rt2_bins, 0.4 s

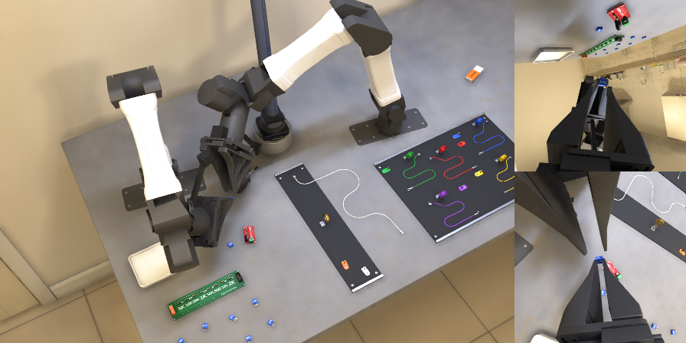R 207 -174 104, -24 65 -72, 64 67 38, 8. L 182 -158 112, 77 -48 -41, 63 67 39, 22. Camera 849 -293 1136, -55 16 -82, 31 95 -2

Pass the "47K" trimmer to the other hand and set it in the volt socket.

0 128 128 128 128 128 128 240 128 130 123 139 140 130 180
